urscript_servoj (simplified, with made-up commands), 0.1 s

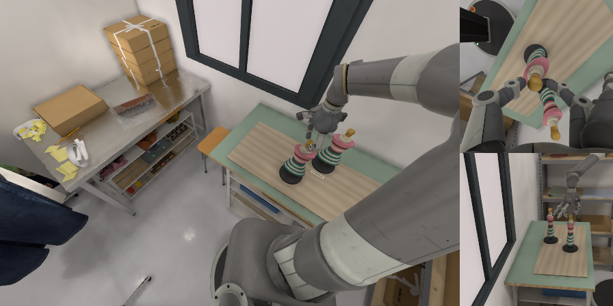R joints 55 15 52 115 -32 66 -21, 508 -68 302, 1 0 -100, 99 13 1, 39, tips 0 -33 176, 30 125 157, 0 30 178, -30 124 157. Torso joints 851. Base. Camera 10 171 869, 55 11 -83, 19 -98 0
servoj([0.9518, 0.2665, 0.9035, 2.0043, -0.5658, 1.1477, -0.3703])
rq_move(189)
set_thumb([0.000, -0.033, 0.176])
set_index([0.030, 0.125, 0.157])
set_middle([0.000, 0.030, 0.178])
set_ring([-0.030, 0.124, 0.157])
set_torso([0.851])
set_base([0.000, 0.000, 0.0000])

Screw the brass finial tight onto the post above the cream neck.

servoj([1.0221, 0.2994, 0.9946, 2.0019, -0.6212, 1.1688, -0.7788])
set_index([0.030, 0.124, 0.157])
set_ring([-0.030, 0.125, 0.157])
set_base([0.000, 0.000, 0.0001])
